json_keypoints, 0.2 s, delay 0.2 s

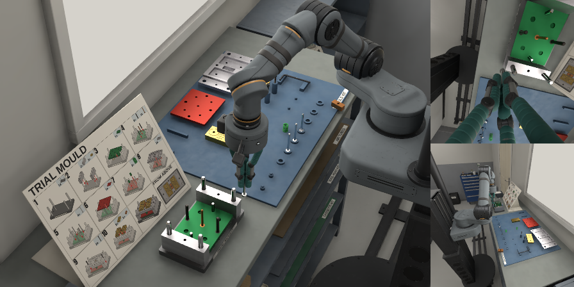R 339 335 143, 0 -1 -100, 56 83 0, 4. Base. Camera -127 1411 1331, 34 -66 -67, -89 -45 -1
{"arm": {"points": [339.0, 335.8, 263.1, 332.5, 324.8, 143.1, 346.2, 345.1, 143.0]}, "base": [0.0, 0.0, 0.000]}

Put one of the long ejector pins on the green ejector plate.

{"arm": {"points": [372.4, 430.7, 274.6, 367.6, 423.0, 154.5, 378.4, 439.8, 154.7]}}
